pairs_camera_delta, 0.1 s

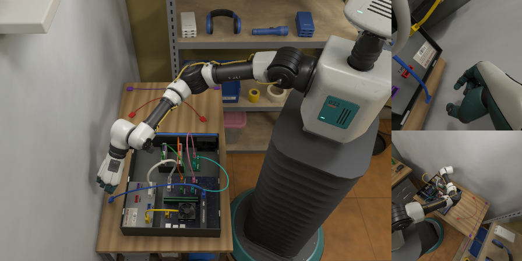R -302 196 1178, -35 54 77, -11 79 -60, 17, tips 15 24 124, 15 69 125, 6 43 74, -10 40 66, -22 39 59. Base. Camera 1215, 0 -59 -81

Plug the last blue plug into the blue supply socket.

position x=-5 y=+14 z=+22 rotation rx=-1.0 ry=-2.5 rz=-1.9 thumb thumb_x=+0 thumb_y=+0 thumb_z=+0 index index_x=+0 index_y=+0 index_z=+0 middle middle_x=+0 middle_y=+0 middle_z=+0 ring ring_x=+0 ring_y=+0 ring_z=-1 little little_x=+0 little_y=+0 little_z=+0 | base forward=+0 left=+0 turn_left=+0.0
